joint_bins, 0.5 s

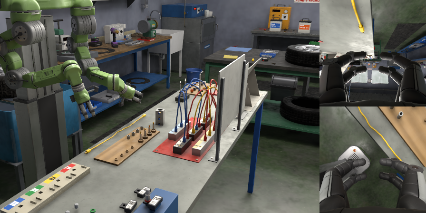R joints -11 -67 75 100 50 -118 93, 326 -104 113, 17 21 -96, 77 -64 0, 27, tips 18 -21 131, 18 22 131, -18 22 130, -18 -22 130. L joints -27 -41 77 57 4 -143 69, 380 254 109, 5 80 -60, -100 5 0, 27, tips 18 22 131, 18 -22 131, -18 -21 131, -18 22 130. Torso joints 800. Base. Camera 1338 -1328 720, -43 84 -34, 89 45 1

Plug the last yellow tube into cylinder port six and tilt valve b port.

128 128 128 128 128 128 128 56 128 128 128 128 128 128 128 128 128 128 128 128 149 160 105 108 113 153 113 55 128 128 128 128 128 128 128 128 128 128 128 128 128 128 128 128
